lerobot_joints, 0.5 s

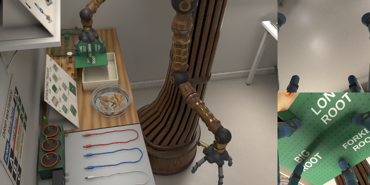R joints 64 62 -112 114 55 -84 -119, 534 -245 939, 0 0 -100, -100 5 0, 125, tips 0 -76 180, 90 0 179, 0 69 183, -90 0 179. L joints -17 -1 122 85 1 -86 -15, -43 679 716, 0 0 -100, 0 -100 0, 195, tips 0 110 179, 110 0 179, 0 -110 179, -110 0 179. Torso joints 538. Base. Camera 586 1461 2138, -17 -71 -69, -98 21 2
{"right_j1.pos": 63.9, "right_j2.pos": 61.5, "right_j3.pos": -111.8, "right_j4.pos": 113.9, "right_j5.pos": 55.1, "right_j6.pos": -84.1, "right_j7.pos": -119.3, "right_grip.pos": 64, "right_thumb_x.pos": 0.0, "right_thumb_y.pos": -75.5, "right_thumb_z.pos": 180.4, "right_index_x.pos": 89.8, "right_index_y.pos": 0.0, "right_index_z.pos": 179.2, "right_middle_x.pos": -0.1, "right_middle_y.pos": 68.7, "right_middle_z.pos": 182.8, "right_ring_x.pos": -89.7, "right_ring_y.pos": 0.1, "right_ring_z.pos": 179.0, "left_j1.pos": -17.1, "left_j2.pos": -1.0, "left_j3.pos": 121.9, "left_j4.pos": 85.3, "left_j5.pos": 0.8, "left_j6.pos": -85.7, "left_j7.pos": -14.9, "left_grip.pos": 100, "left_thumb_x.pos": 0.0, "left_thumb_y.pos": 109.7, "left_thumb_z.pos": 178.9, "left_index_x.pos": 109.8, "left_index_y.pos": 0.0, "left_index_z.pos": 178.8, "left_middle_x.pos": 0.0, "left_middle_y.pos": -109.8, "left_middle_z.pos": 178.8, "left_ring_x.pos": -109.8, "left_ring_y.pos": 0.0, "left_ring_z.pos": 178.8, "t1.pos": 538.4, "forward.pos": 0.0, "left.pos": 0.0, "turn_left.pos": 0.0}

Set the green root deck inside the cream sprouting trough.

{"right_j1.pos": 59.2, "right_j2.pos": 59.4, "right_j3.pos": -110.8, "right_j4.pos": 111.1, "right_j5.pos": 53.8, "right_j6.pos": -84.1, "right_j7.pos": -116.8, "right_grip.pos": 100, "right_thumb_x.pos": 0.0, "right_thumb_y.pos": -119.9, "right_thumb_z.pos": 168.8, "right_index_x.pos": 90.0, "right_index_y.pos": 0.0, "right_index_z.pos": 179.4, "right_middle_x.pos": 0.1, "right_middle_y.pos": 134.8, "right_middle_z.pos": 161.1, "right_ring_x.pos": -90.4, "right_ring_y.pos": 0.1, "right_ring_z.pos": 178.5, "left_j1.pos": -17.1, "left_j2.pos": -1.1, "left_j3.pos": 121.9, "left_j4.pos": 85.2, "left_j5.pos": 1.0, "left_j6.pos": -85.7, "left_j7.pos": -14.9, "left_grip.pos": 100, "left_thumb_x.pos": 0.0, "left_thumb_y.pos": 109.7, "left_thumb_z.pos": 178.9, "left_index_x.pos": 109.8, "left_index_y.pos": 0.0, "left_index_z.pos": 178.8, "left_middle_x.pos": 0.0, "left_middle_y.pos": -109.8, "left_middle_z.pos": 178.8, "left_ring_x.pos": -109.8, "left_ring_y.pos": 0.0, "left_ring_z.pos": 178.8, "t1.pos": 538.6, "forward.pos": 0.1, "left.pos": 0.0, "turn_left.pos": 0.0}
